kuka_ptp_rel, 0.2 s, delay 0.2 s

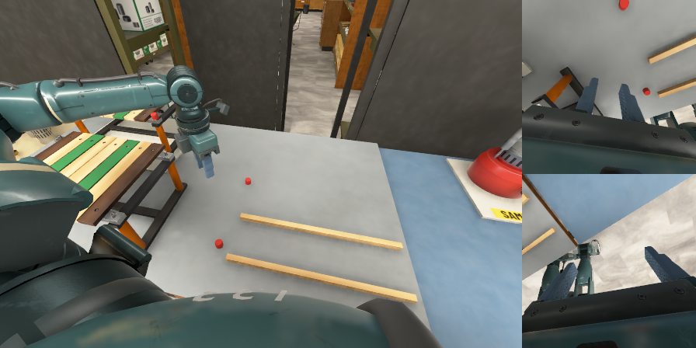R joints -10 99 27 121 -73 100 -144, 329 -378 260, 0 0 -100, 0 -100 0, 110. L joints 92 79 -94 118 90 -89 16, 374 361 141, 0 0 -100, -38 -92 0, 35. Torso joints 381. Base. Head 30 45. Camera 100 40 511, 62 35 -70, 49 -87 0

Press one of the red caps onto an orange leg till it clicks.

R: PTP_REL {A1 0.04, A2 -0.06, A3 0.00, A4 0.02, A5 -0.02, A6 0.05, A7 0.00}
L: PTP_REL {A1 -2.43, A2 -6.21, A3 0.01, A4 -6.63, A5 -0.44, A6 2.50, A7 -7.62}
